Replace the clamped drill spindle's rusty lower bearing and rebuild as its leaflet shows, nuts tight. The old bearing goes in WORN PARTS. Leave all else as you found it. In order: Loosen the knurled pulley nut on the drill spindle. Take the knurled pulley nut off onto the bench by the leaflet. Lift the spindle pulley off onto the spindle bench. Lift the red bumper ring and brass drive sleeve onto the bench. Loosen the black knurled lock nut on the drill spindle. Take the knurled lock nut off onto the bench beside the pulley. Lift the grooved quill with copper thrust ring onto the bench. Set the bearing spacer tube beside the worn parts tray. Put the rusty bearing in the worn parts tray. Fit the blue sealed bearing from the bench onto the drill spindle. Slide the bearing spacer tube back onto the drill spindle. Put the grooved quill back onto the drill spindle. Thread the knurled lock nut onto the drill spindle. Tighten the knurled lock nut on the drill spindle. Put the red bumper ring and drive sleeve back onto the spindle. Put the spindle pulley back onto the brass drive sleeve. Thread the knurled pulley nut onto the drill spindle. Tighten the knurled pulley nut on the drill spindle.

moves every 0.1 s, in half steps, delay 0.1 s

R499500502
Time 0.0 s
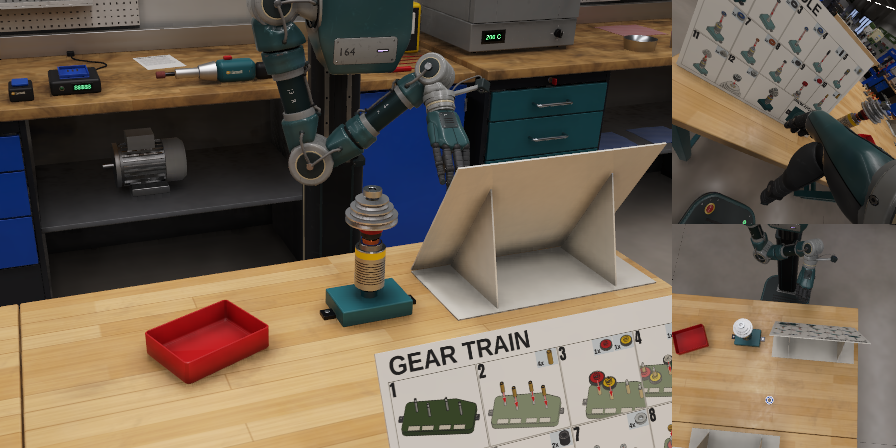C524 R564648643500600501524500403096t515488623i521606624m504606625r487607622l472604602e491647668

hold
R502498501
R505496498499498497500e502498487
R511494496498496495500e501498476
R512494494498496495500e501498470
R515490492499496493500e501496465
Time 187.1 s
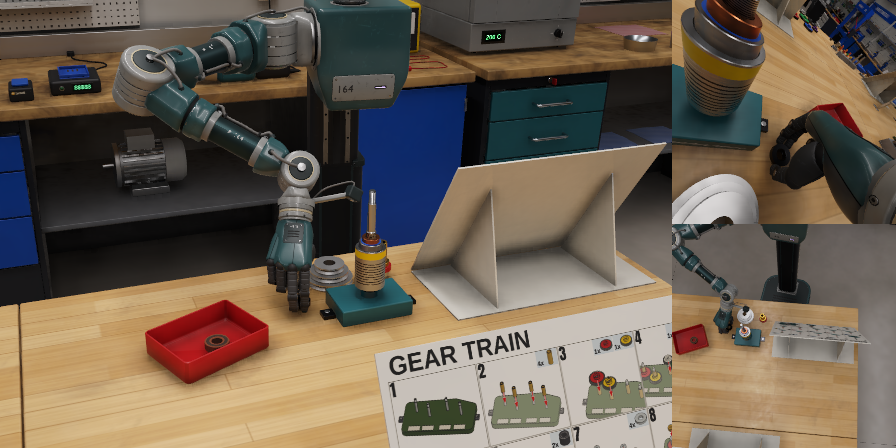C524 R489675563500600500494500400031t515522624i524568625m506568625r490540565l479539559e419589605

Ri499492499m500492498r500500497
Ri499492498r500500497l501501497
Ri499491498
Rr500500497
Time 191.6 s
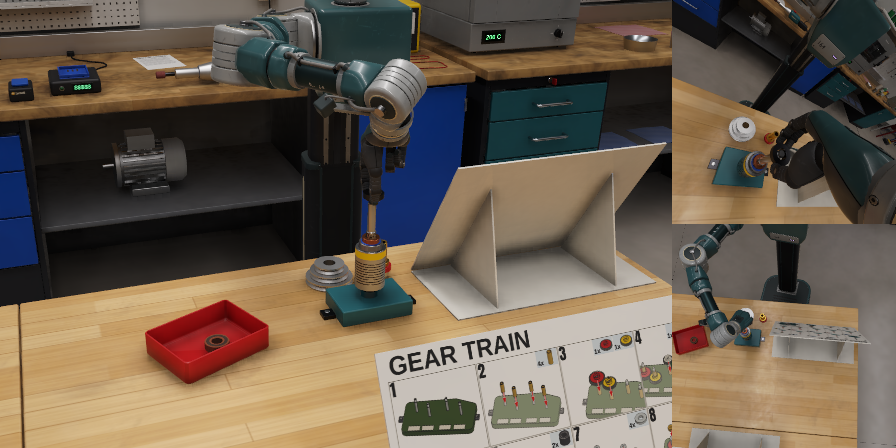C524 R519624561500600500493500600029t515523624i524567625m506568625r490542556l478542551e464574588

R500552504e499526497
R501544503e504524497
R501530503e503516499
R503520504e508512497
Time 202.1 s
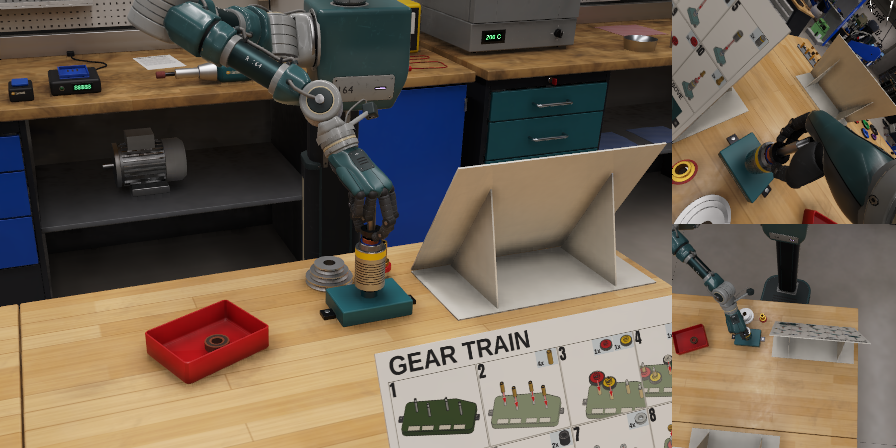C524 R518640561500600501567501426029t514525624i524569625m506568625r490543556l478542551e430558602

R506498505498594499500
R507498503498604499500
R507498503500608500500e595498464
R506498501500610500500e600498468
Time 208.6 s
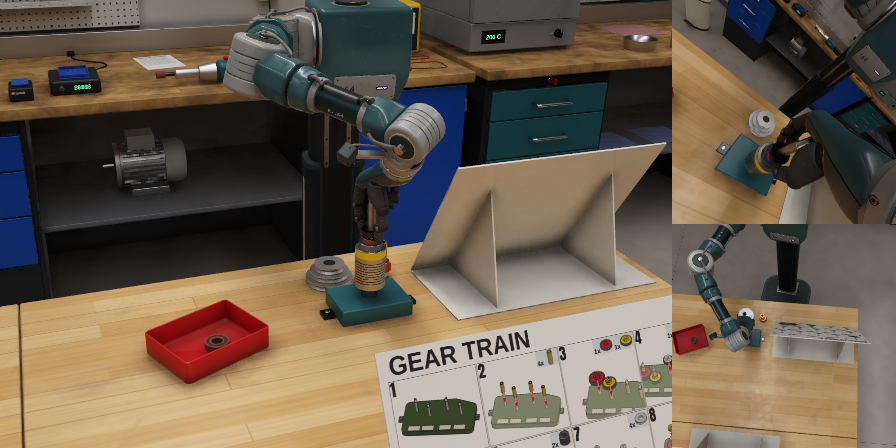C524 R520640561500600500471500596029t514524624i524569625m506568624r490540561l479540554e469578587

R500498504498610499500r500501497l500500498e412500511
R501498503501612498500
R501496503501612498500e400492527
R500496504501612498500t505516497r500501499l500501499
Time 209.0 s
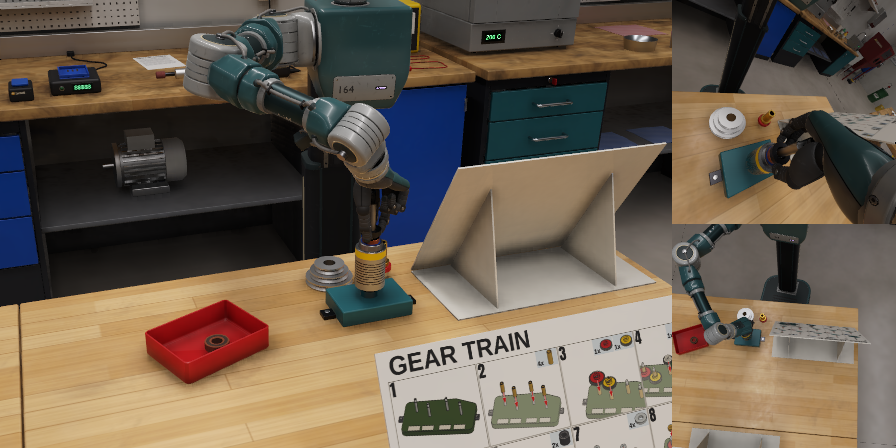C524 R519640561500600500551501586029t513524624i524569625m506568624r490541557l479540552e450578590

R500498504498610499500e410476539
R500496504499608497500
R502496505499596497500t506516496m499495498r499501499l500501499e449460533
R502498505499582497500
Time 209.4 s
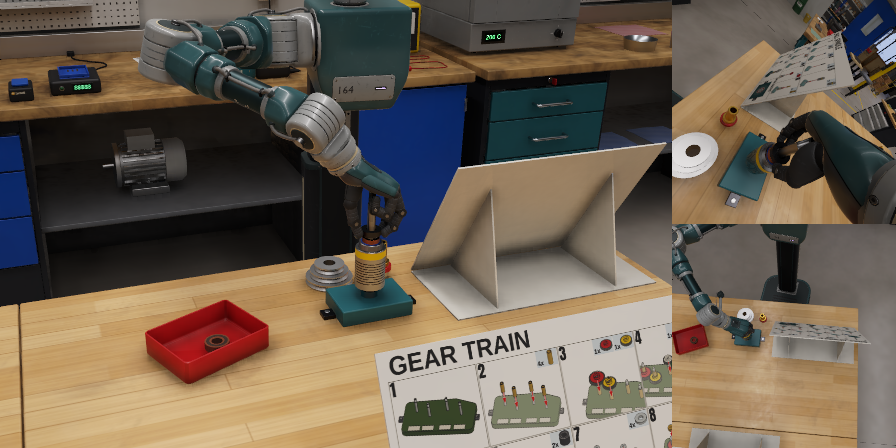C524 R519640561499600500598501521029t513525624i524569625m506569624r490542557l479541551e431573598

R505498504498574499500e492434521
R505496504498564499500
R505496504498552499500e525426512
R504496506499548497500e529438510
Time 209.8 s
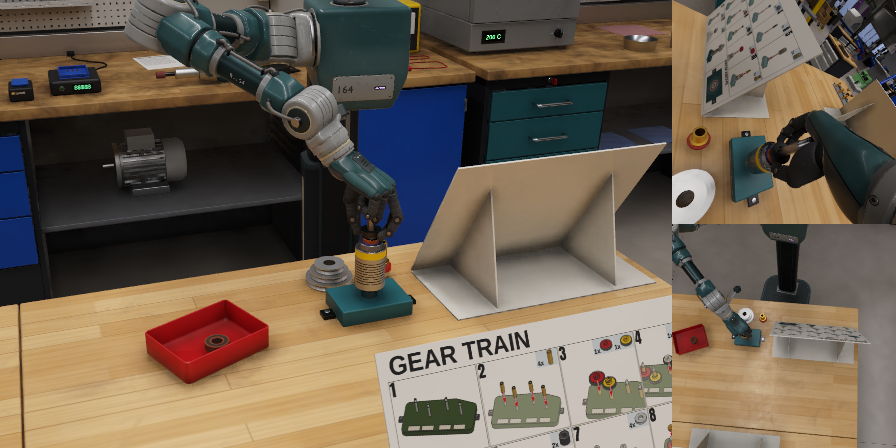C524 R519640561499600500594501466029t515525624i524570625m505568624r490542556l478542551e429559602

R504496506500548500500e518466504
R504498506500552500500e501504498
R504498506498562499500e489538490
R505496504498568499500e489560481
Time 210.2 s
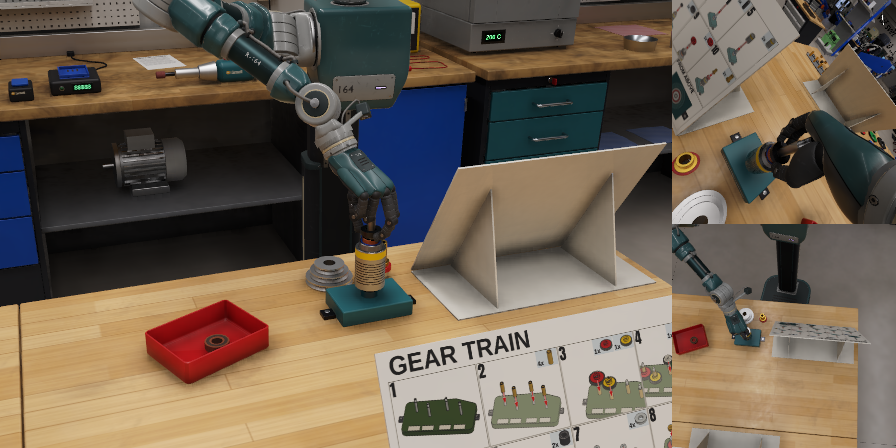C524 R519640561499600501575501434029t515525624i524570625m505568624r490542556l478542551e433552603

R505496503499578497500e506560474
R505496503499594497500
R505496503498606499500
R507496503497610501500
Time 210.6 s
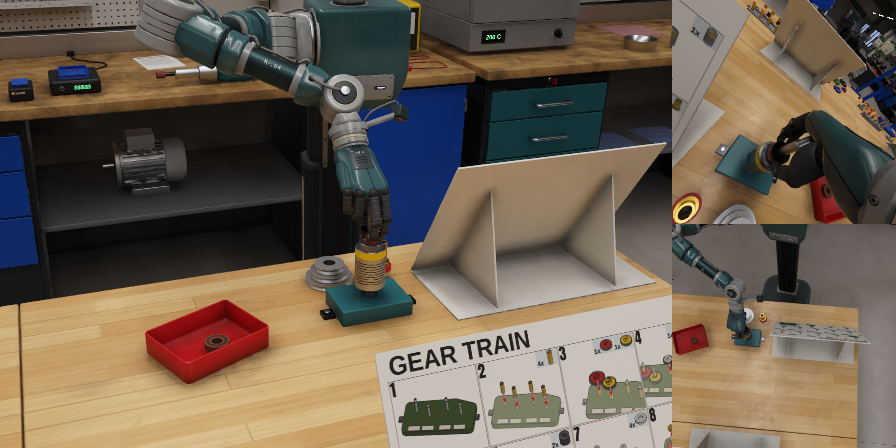C524 R518640561500600501525501403029t515525624i524570625m505568624r490542556l478542551e435562598

R506498501498610499500t503515496r500501500e597502469
R504498500498610499500e598500476
R504498502500610500500e593502483
R504498500500610500500
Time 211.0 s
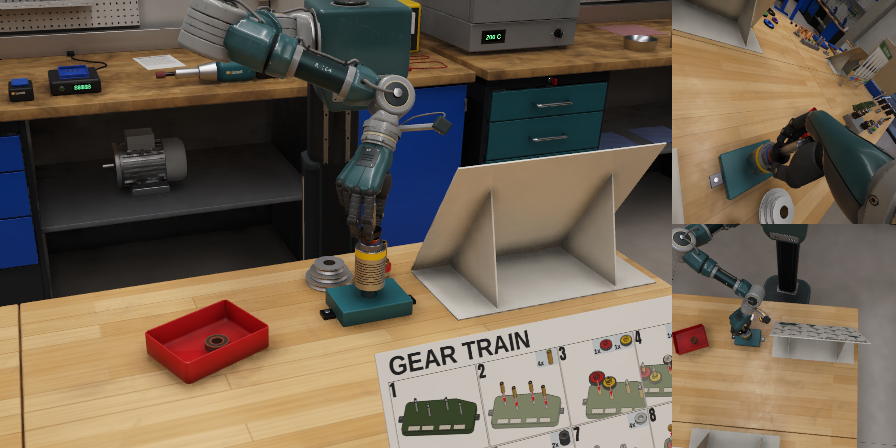C524 R519640562501600500446501416029t515525624i524570625m505568624r490543556l478542550e455563591

R502498501500610500500e578512491
R502500501500612500500e575488501
R502498501499596502500t502509498i499495499m500497499e561490503
R502498501499556502500t500502500i500499500m500499500
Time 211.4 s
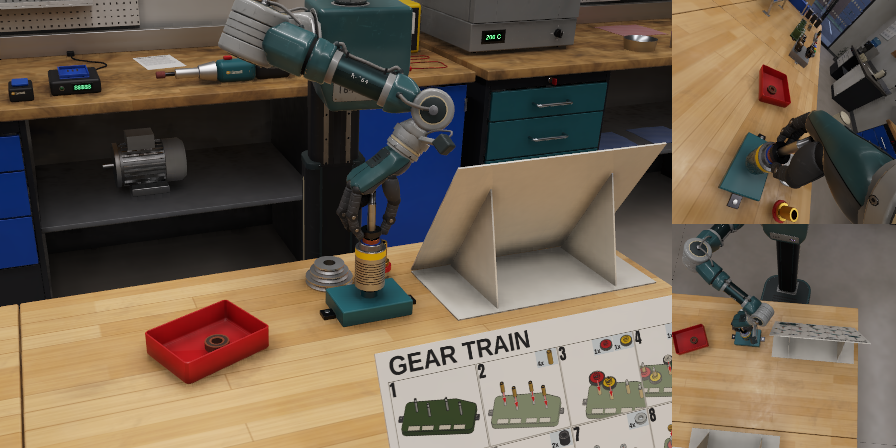C524 R519641561501600500401501483029t515525624i524570625m505568624r490543556l478542550e471563590

R500498500500522500500t500499500i500501500m500501500
Rt500499500i500502500m500502500
R501500503t501499500i500503500m500502500
Rt501498500i500503500m500503500
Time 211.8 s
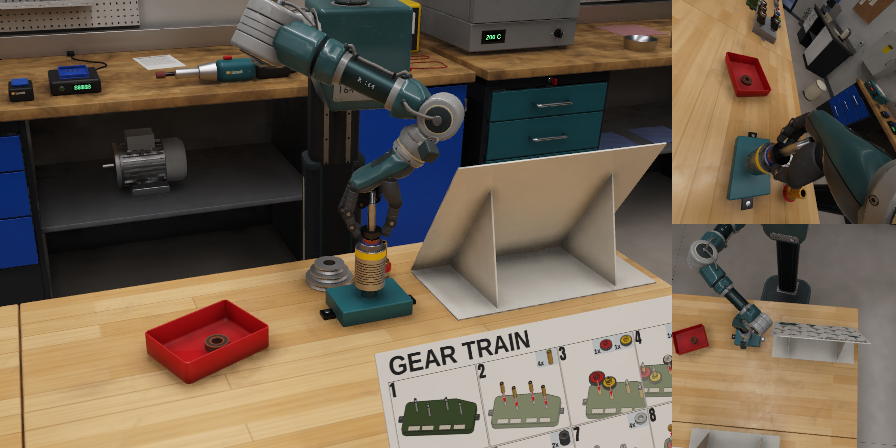C524 R519640561500600500400500509033t513523624i524571625m505570624r490543556l478542550e475563590

Rt502492500i500507500m500508501r500499502l500499502
Rt502491500i500505500r500497504l500499503
Rt501494500i500504500m501505501r500498506l501498506
Rt500498500m501502500r500499504l500499504
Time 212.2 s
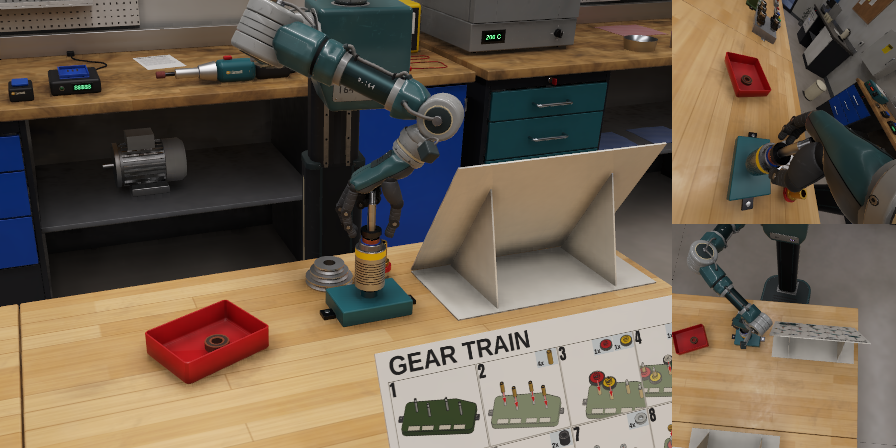C524 R519641561500600500400500509047t515515624i524578625m505577625r490541559l478541553e475563590

R503498504500484500500
R501498503500440500500r500500502l500500502
R501498503500404500500r500500502e465470508
R501496503499392502500r500500502
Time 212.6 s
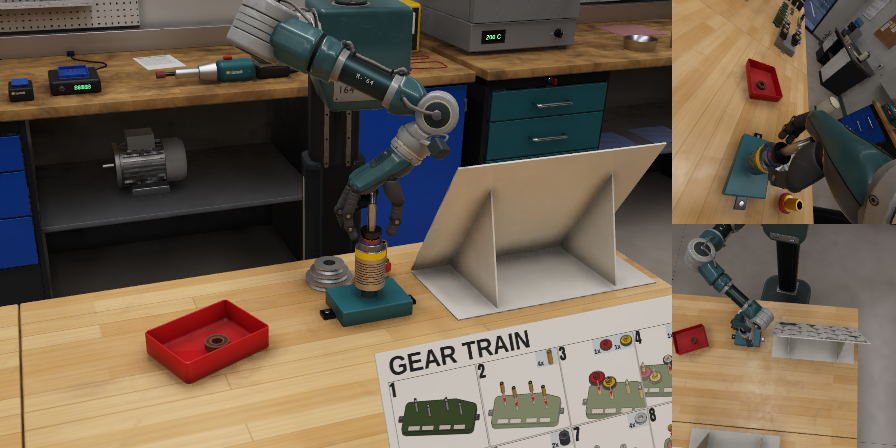C524 R519641561500600500402500479049t515514624i524578625m506579625r490541563l478540557e473562590

R501496503497392501500r500500502l501500502e443470512
R502498501499392502500r500500502
R502498501499390502500e416486517
R501498503500390500500l500499501
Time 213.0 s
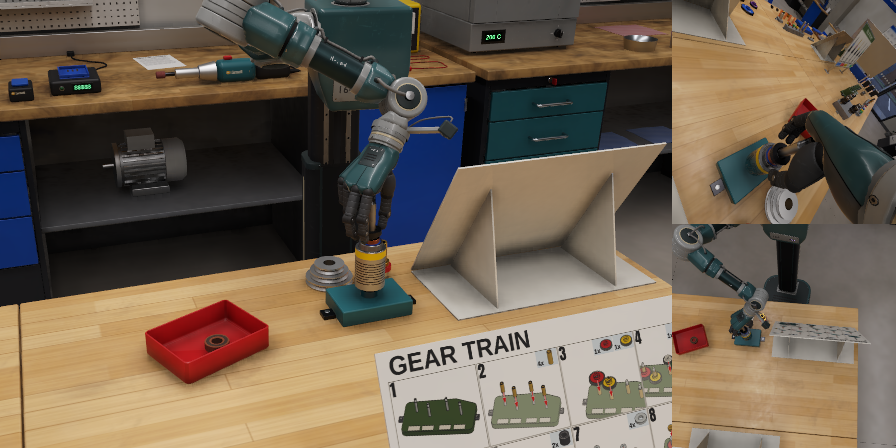C524 R519640561500600500450500413049t515514624i524578625m506579625r490541565l479540559e460555593

R502498505500390500500
R501498503500390500500e394530526
R500500500500398500500
R500500500500412500500
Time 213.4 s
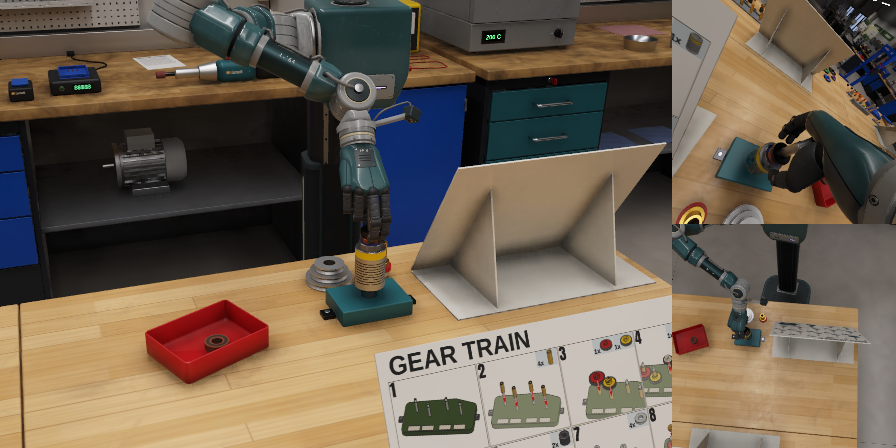C524 R519640562499600501531501405049t515514624i524578625m506579625r490541566l478539560e439557598

R502500501500424500500
R502498501501432498500e477496515
R502500501501438498500
R501498498500444500500e483520503
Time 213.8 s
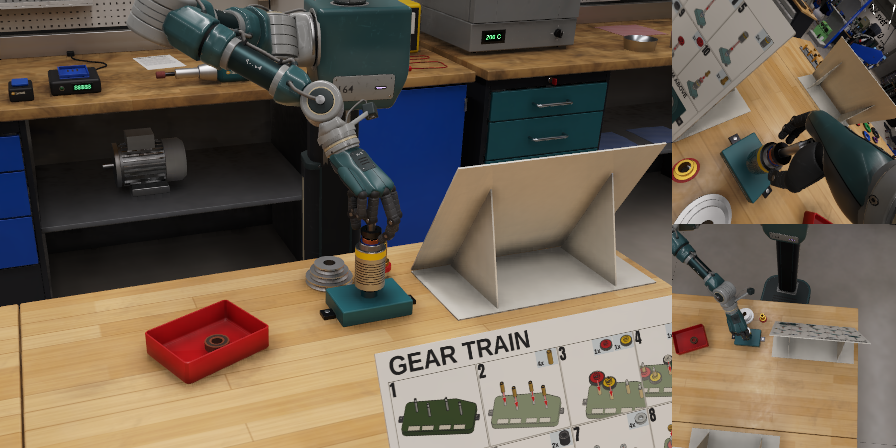C524 R519640562499600500577501437049t515514624i524578625m506579625r490541566l478539560e430558602

R500500500500444500500
R502500501500442500500
R501500503500436500500
R503500504500430500500
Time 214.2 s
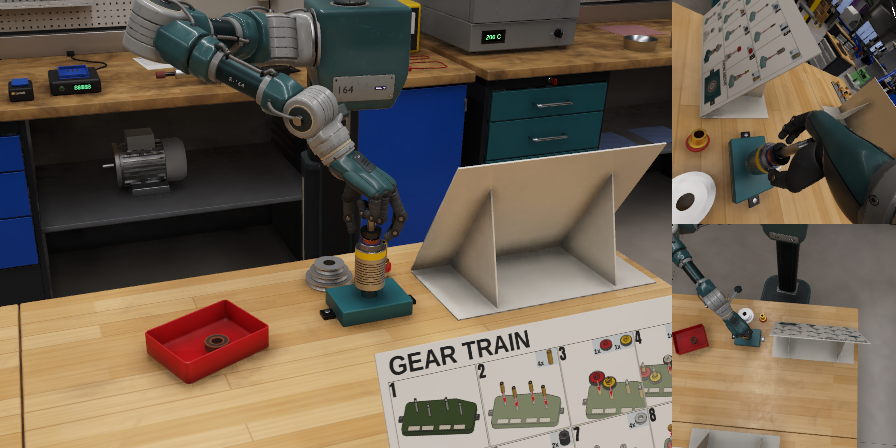C524 R519640561499600500597501475049t515514624i524578625m506579625r490541566l478539560e427565602

R503500504500422500500
R503500504500408500500e546544469
R503500504500396500500
R504498502500390500500e587520462
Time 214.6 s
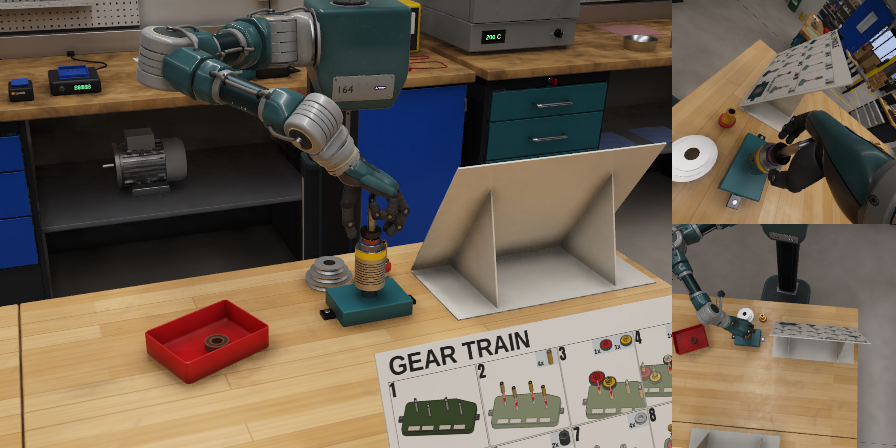C524 R519640561500600500593500537049t515514624i524578625m506579625r490541566l478539560e432577597

R503500504499388502500
R503498504498388504500
R500500504498390504500e602504478
R501500503498390504500
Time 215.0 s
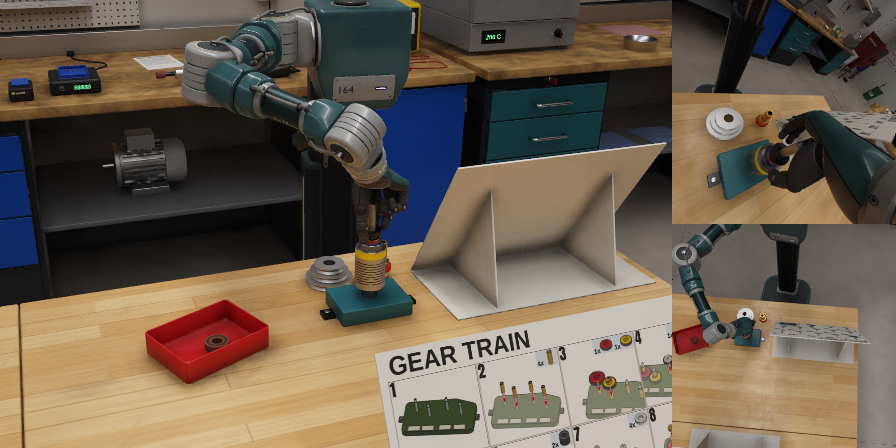C524 R520640561501600500534500594049t515514624i524578625m506579625r490541566l478539560e451581589

R499500502498390504500t500504500i500496500m500497500e591492491
R501500503498390504500t500510500i500491500m500491500
R499498502496402503500t500512500i500489500m500489500e556478498
R499498502498444504500t500501500i500499500m500498500
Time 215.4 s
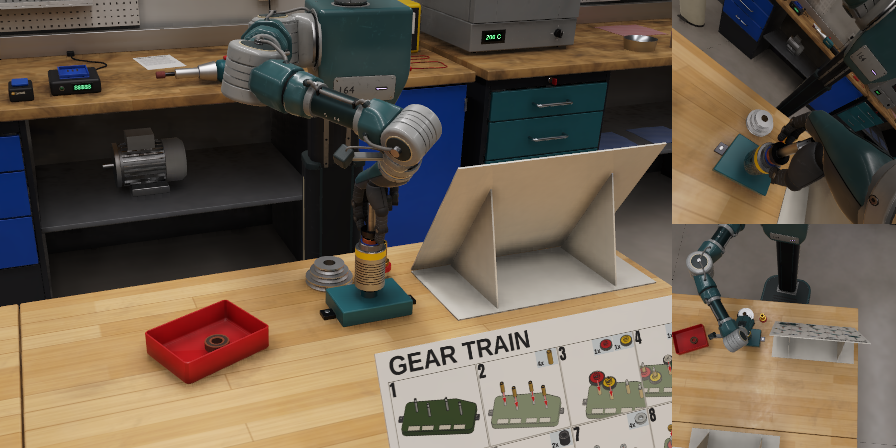C524 R520640562502600501455500589038t515520624i524572625m506573625r490541566l478539560e469580587

R497498501498482504500t500505499i500499500m500499500l501501499
R499500502t501511497i499496499m500498499r500500497l501500497
Rt501518496i499491499m500492498l501500497
Ri499492498r500500497l501500497
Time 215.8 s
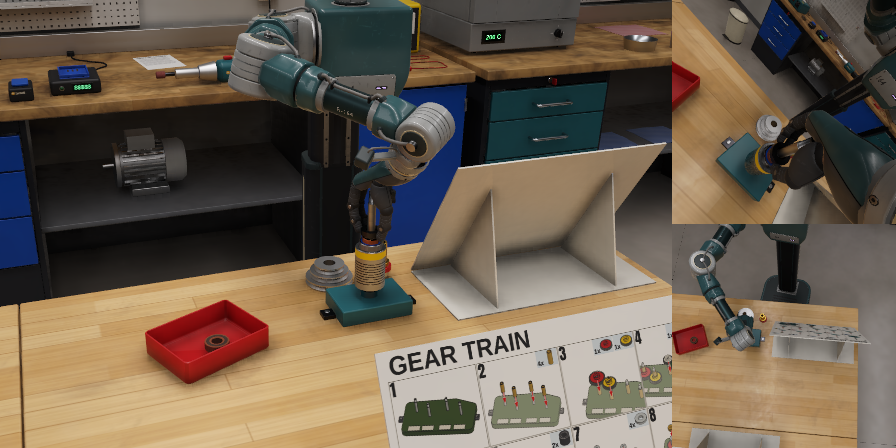C524 R519641561501600501441500581031t515524624i524569625m506569625r490541564l479539558e472577587

R501498503497514501500t502517496i499492498r500500497l501500497
R501498503497556501500i499492498m499494498e485506499
R501498503500592500500r500500497l500500498
R501498503501606498500r500501497l500500498e441508502
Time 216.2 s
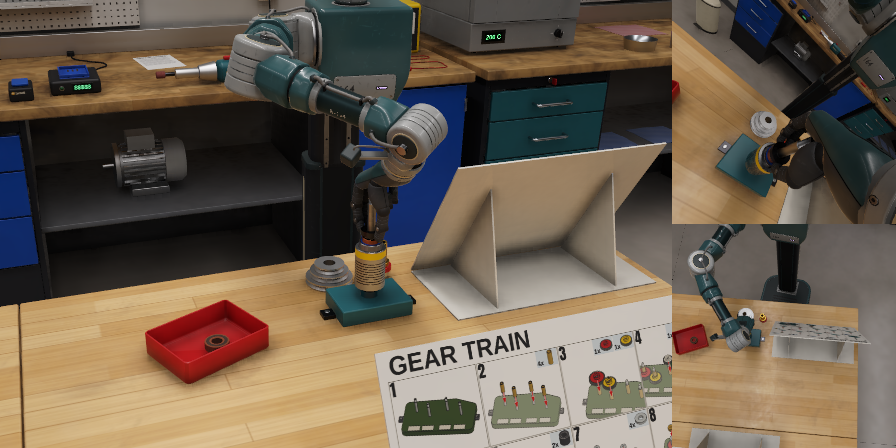C524 R519640561500600500466500594029t514524624i524569625m506568624r490540561l479539555e470578587

R501496503499610497500
R500496504498612499500r500501497l500501498
R501496503500612500500e404500520
R501496503501610498500
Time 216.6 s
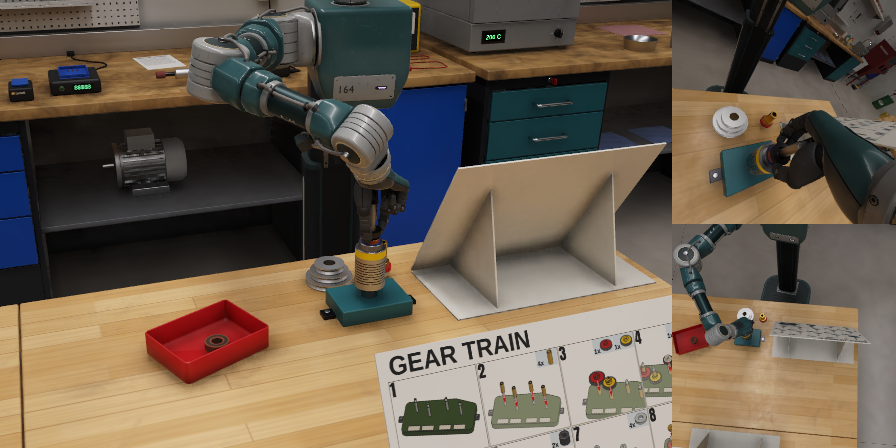C524 R519641561499600500546501589029t513524624i524569625m506568624r490541558l479540552e454579589

R501496503499610497500t504517496i499492498r499501499l500501499e403480535
R501496503499612497500
R503496504499606497500
R503496504497592496500e450454534
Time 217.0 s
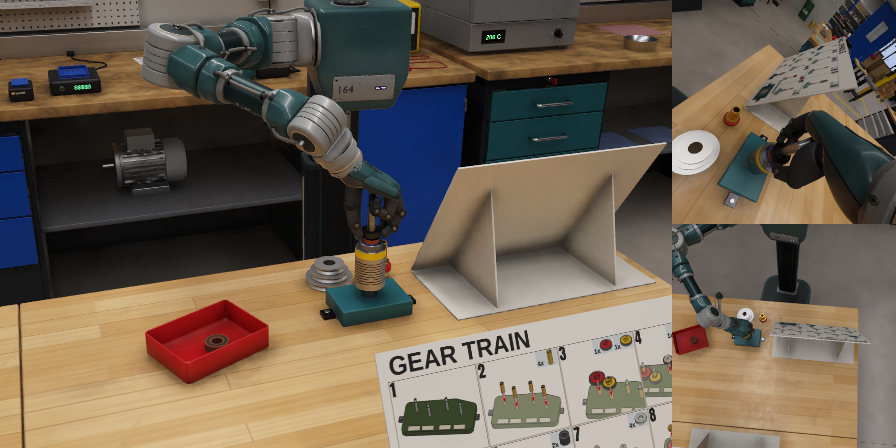C524 R519641561499600501596501526029t513525624i524569625m506568624r490542556l478541551e434575596

R503496504498580499500
R503496504498572499500
R505496504498560499500e514422516
R503496504498550499500
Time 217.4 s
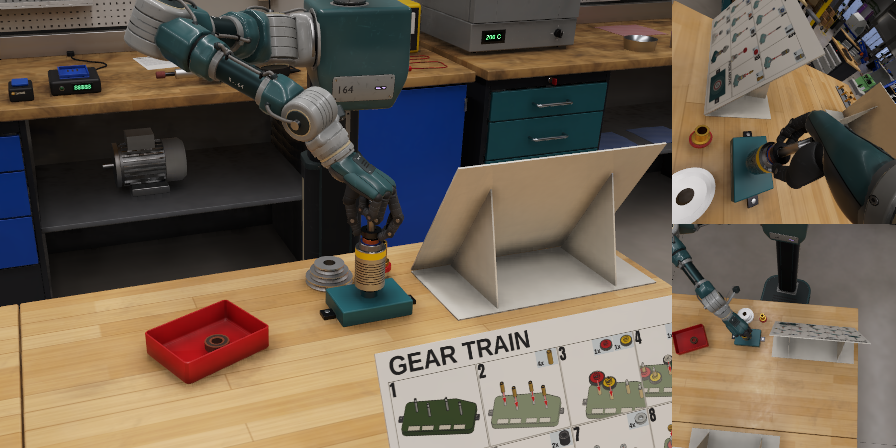C524 R519641561500600501595500469029t513525624i524569625m506568624r490542556l478541551e428564602

R503496504498546499500e531434510
R502496505498546499500e520466505
R504496506500552500500t505516496i498491498r500501499l500501500e499508497
R505496504500562500500e486540489
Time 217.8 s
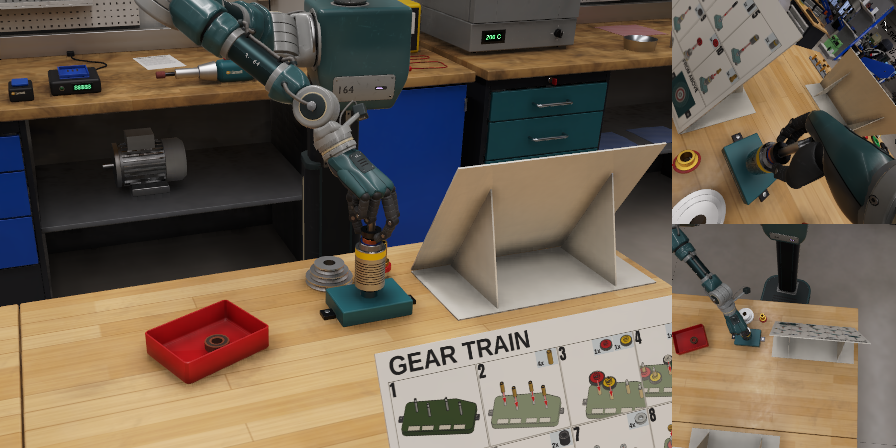C524 R519641561500600501578501437029t513525624i524569625m506568625r490542556l478541551e433550604

R503496504498570499500e492558480
R503496504498578499500e512550475
R505496503498594499500
R505496503497606501500e582502464
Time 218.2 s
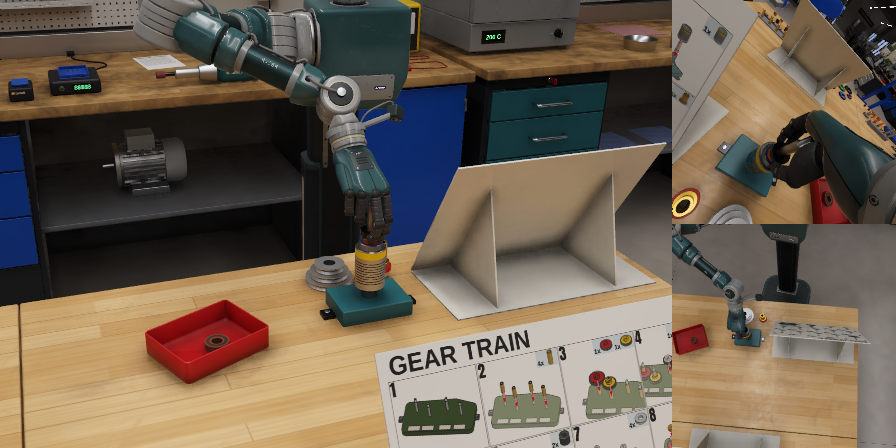C524 R519641561501600501533501406029t515525624i523570625m505568624r490543556l478542551e433560600

R505496503497610501500
R504498502500610500500e598500472
R504498502500610500500
R504498502499610502500e593506483
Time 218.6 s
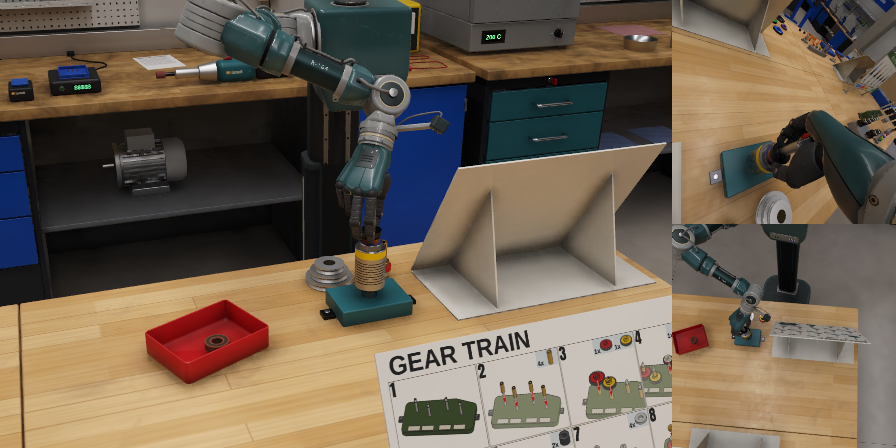C524 R519641561501600501453501412029t515525624i523569625m505568624r490543556l478542551e451561593

R502498501500610500500
R502498501500610500500e571514492
R502500501502610501500e568506497
R502500501502592501500t502509498i499495499m500497499e553500501
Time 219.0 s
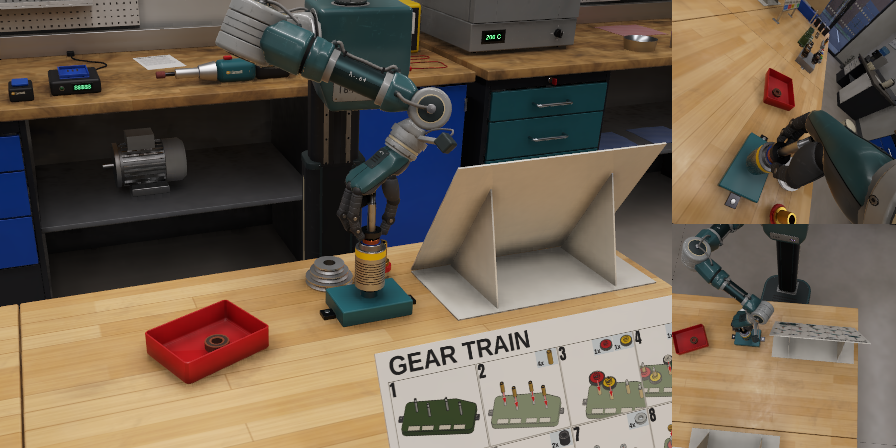C524 R519641561501600500403501475029t515525624i523569625m505568624r490543556l478542551e468563590

R501498503500552500500t500501500i500499500m500499500
R499498502500520500500t500499500i500501500m500501500
Rt500499500i500502500m500502500
Rt501499500i500503500m500503500
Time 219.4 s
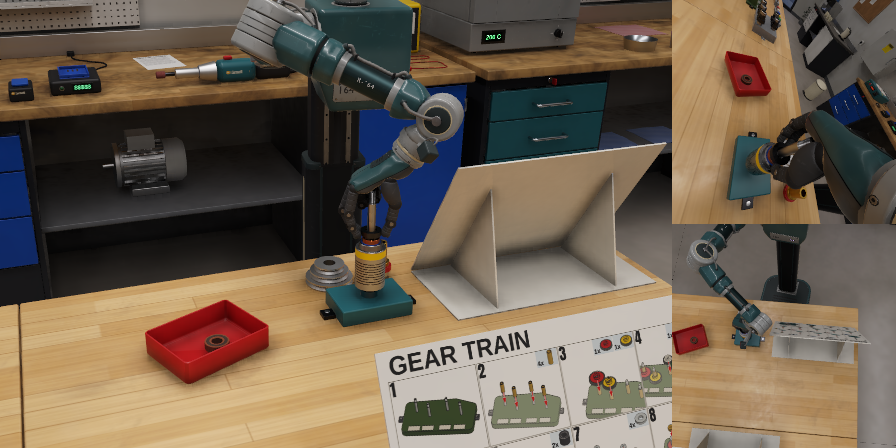C524 R519641561500600500400500509032t514522624i523570625m505569625r490543556l478542551e475563590

Rt501498500i500503500m500503500
Rt501492500i500507500m500508500r500499502l500499501
Rt501492500r500498506l501498505
Rt501494500m501505501r500499505l501499503
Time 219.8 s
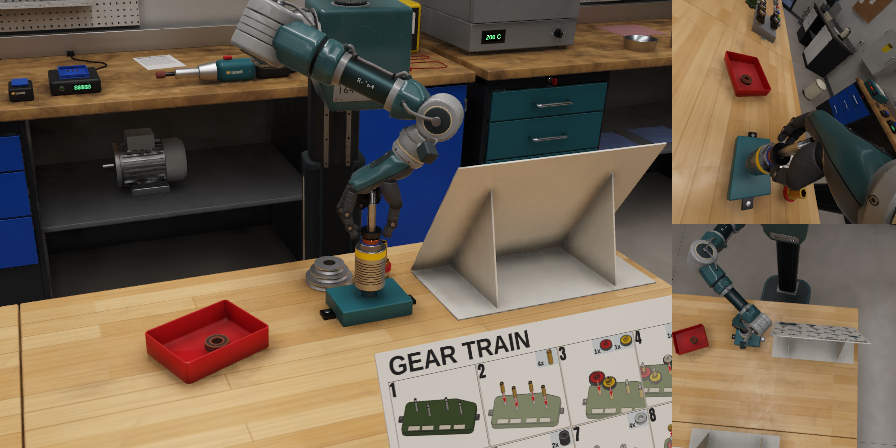C524 R519641561500600500400500509042t514518624i523576625m505575625r490542557l478541552e475563590

Rt500498500m501502501r500499503l501499505
R503500504499494502500r500500502l501499504
R503500504499458502500r500500502
R504498502500416500500r500500502l500499502e474470507
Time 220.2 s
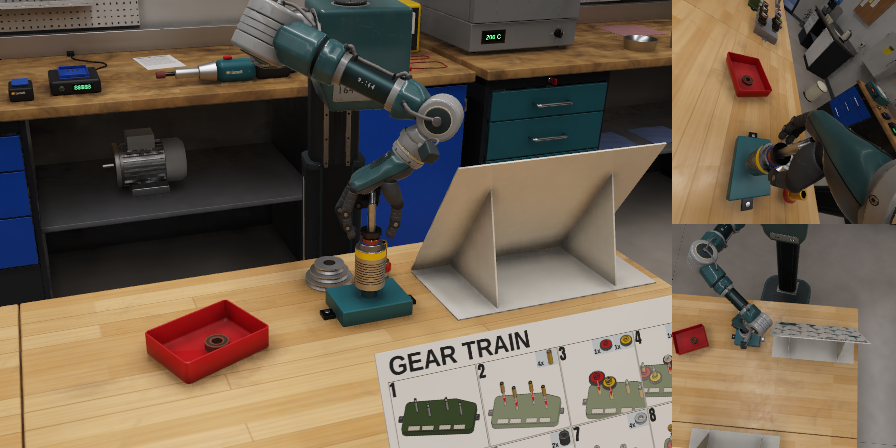C524 R519641561500600500400500503049t515514624i523578625m506578626r490541562l479539557e475563590

R501496503500394500500r500500502l500500502
R501496503497390501500r500500502
R501498503497392501500r500500502e434476512
R504498502499392502500
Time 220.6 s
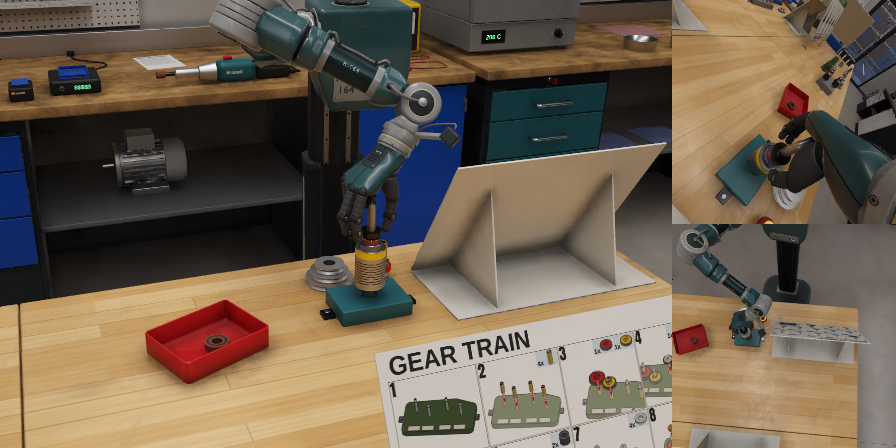C524 R519641561500600500427500431049t515514624i523578625m506579626r490541565l478539560e466557592

R503498504499390502500r500499501e411488519
R501498503500390500500
R501498503500390500500e388528525
R501498503500392500500
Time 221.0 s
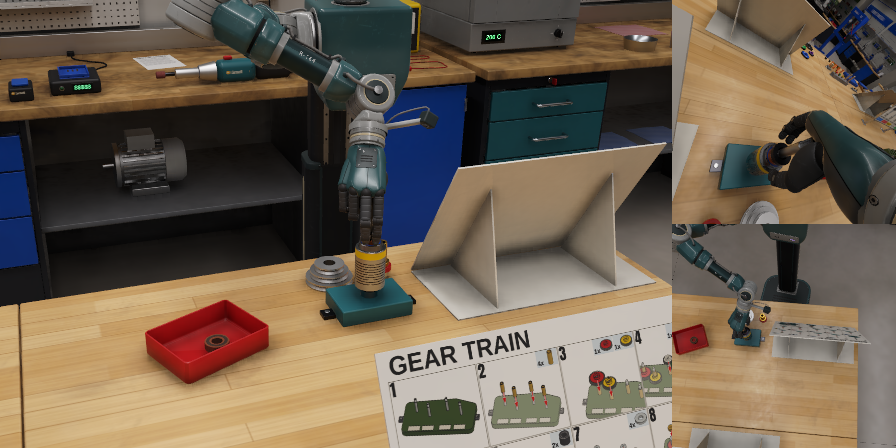C524 R519641561500600500502500400049t515514624i523578625m506579626r490540566l478539560e447554596

R500498500500406500500
R502498501500422500500
R502500501500430500500e472498516
R502500501500436500500
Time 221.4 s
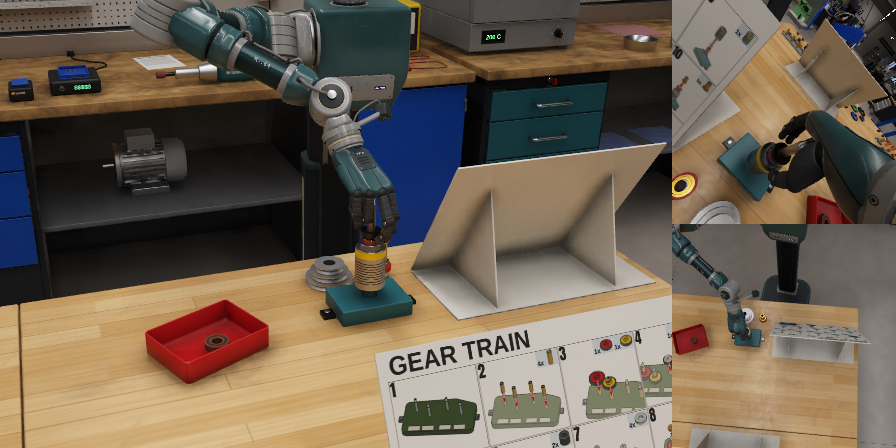C524 R519641562499600500565501424049t515514624i523578625m506579626r490540566l478539560e431559601

R501498498501442498500
R500498500501444498500e480536499
R500500500500444500500
R499500502499440502500
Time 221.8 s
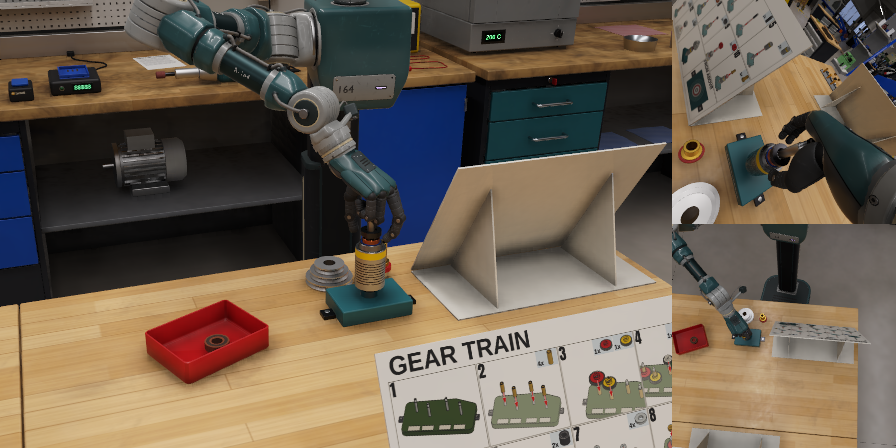C524 R519640561500600500591500459049t515514624i523578625m506579626r490540566l478539560e428560602

R503500504500434500500
R503500504500428500500
R503500504500416500500e535548473
R503500504500400500500
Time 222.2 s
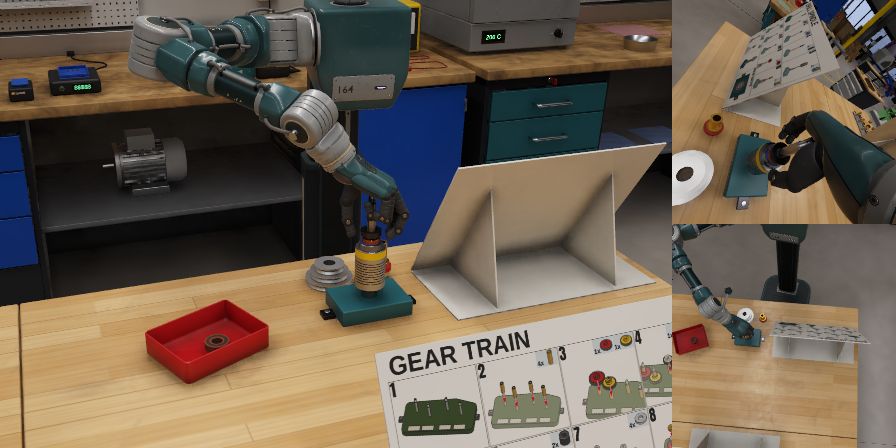C524 R519641561500600500600500509049t515514624i523578625m506579626r490540566l478539560e428573599

R503500504500392500500e582528460
R503500504499390502500
R503498504499388502500
R503502504499388502500e606510474
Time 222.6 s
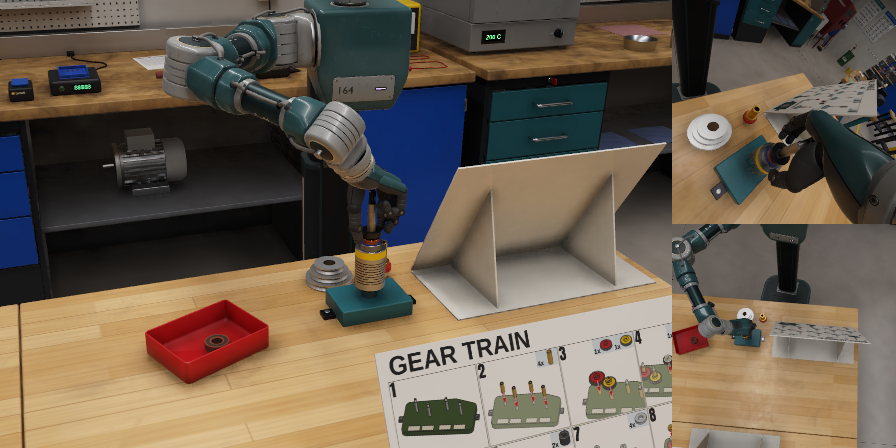C524 R519640561501600500562500579049t515514624i523578625m506579626r490540566l478539560e443580592

R501502503498390504500
R500500504497390505500t500501500i500499500m500498500e594492490
R500500504498388504500t500507500i500493500m500493500
R499498502498390504500t500512500i500488500m500488500e564484500
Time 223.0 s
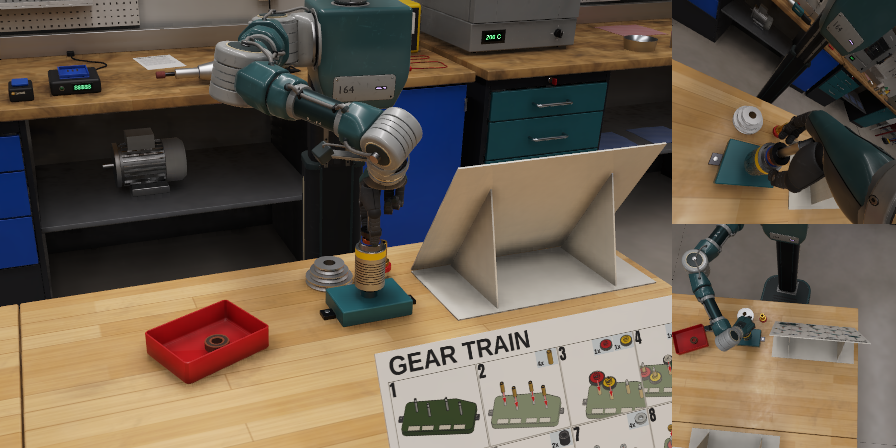C524 R520641561502600501483500599048t515515624i523578625m506578626r490540566l478539560e464580587

R500500500498422504500t500512500i500489500m500489500
R500498500496466505500t500504500i500495500m500494500
Rt500502499m500499499
Rt501509498i499494498m500497498r500501498l500500498
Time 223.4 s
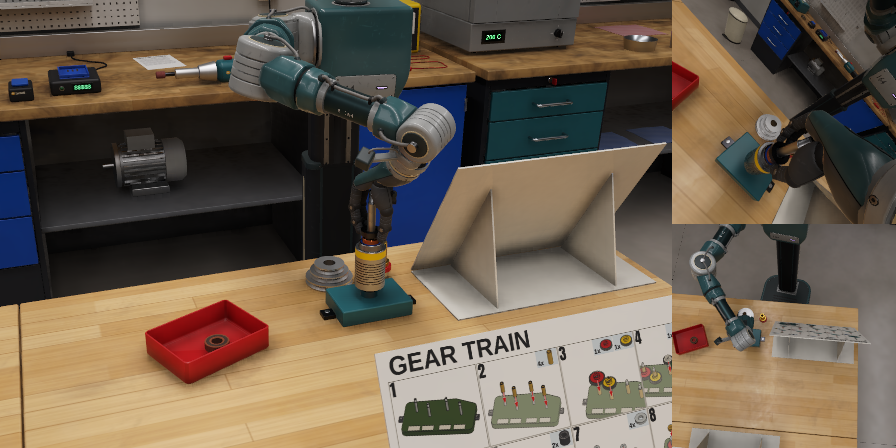C524 R519641561500600500441500581031t515522625i524570626m506567626r490540566l478539560e472578587

R500500500499502502500t501515496i499492497m500495497r500500497l501500497
R502498501500532500500t502516496i499491497m500493497
R501498503498574499500t502519495i499490497m500492497r500500497l501501497
R499498502498598499500t503520494i499488497m499490496r500500497e451510501
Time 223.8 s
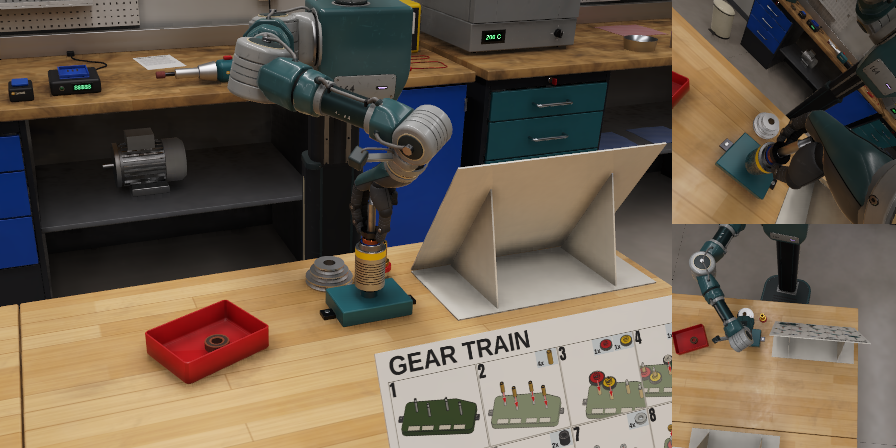C524 R519641561500600500456500590029t514524624i524569625m507567625r490540563l479539557e472579587

R499498502500604500500t504523493i498487497m499489496l501500498
R501496503501606498500r500500497l500500498e420504510
R501496503499606497500l500500498
R501496503498606499500r500501497l500500498e408496520
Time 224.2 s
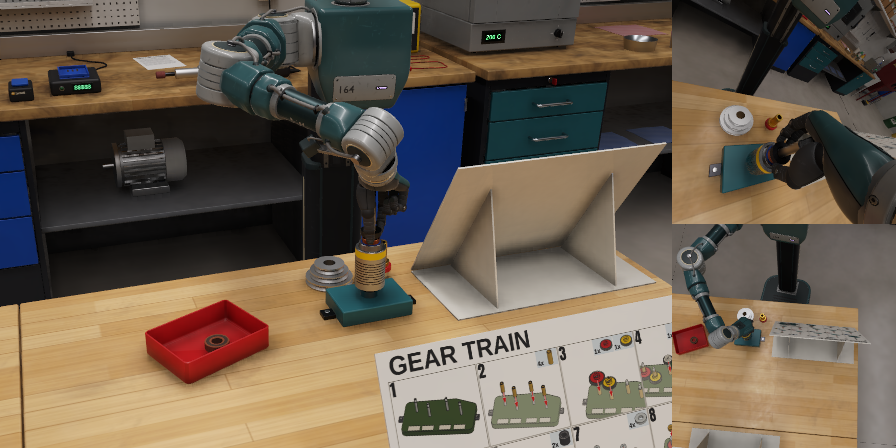C524 R519641561500600500532500595028t514525624i524568625m506567625r490540560l479540554e458581588

R500496504501606498500l500501498
R500496504499606497500e406488534
R500496504499606497500
R500496504499600497500t505522493r500501499l500501499e431464537
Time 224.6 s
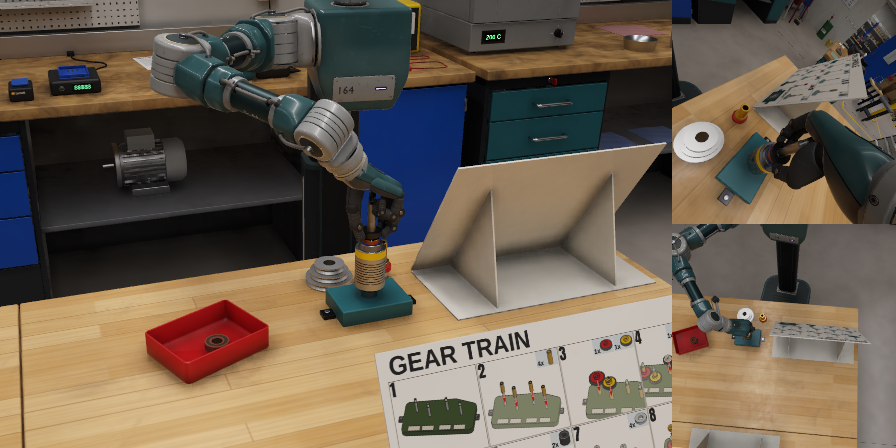C524 R519641561499600500590501543028t513525624i524568625m506567625r490541557l478541552e437579594

R502494505499592497500
R502494505498584499500e476432526
R502496505498570499500i498487496m500490496r499501499
R504496506498558499500
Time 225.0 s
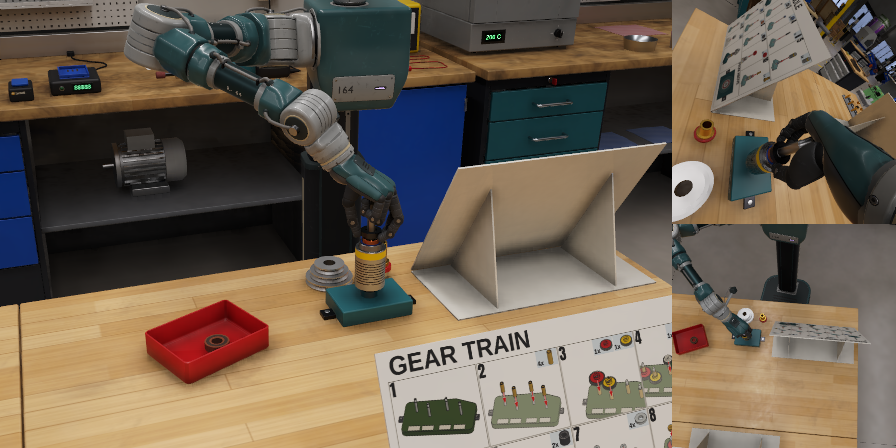C524 R519641561500600500597500478028t514525624i524569625m506567625r490542557l478542551e427568601

R504494506498552499500
R504494506500552500500e509472504
R504496506500554500500e496512498
R504494506498558499500e493536492
